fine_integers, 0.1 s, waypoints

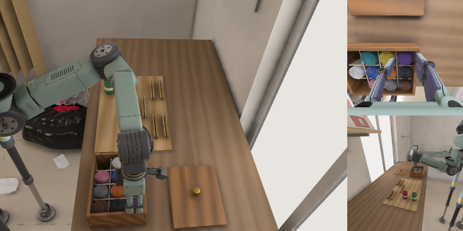R 623 -263 108, 0 0 -100, 0 -100 0, 51. Base. Camera 627 -675 887, 13 68 -72, 99 -10 8
62288,-26318,10841,-31405,-33,35,5114,0,0,0

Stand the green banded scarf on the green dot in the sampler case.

61704,-22860,12879,-31447,23,31,6021,-22,38,3
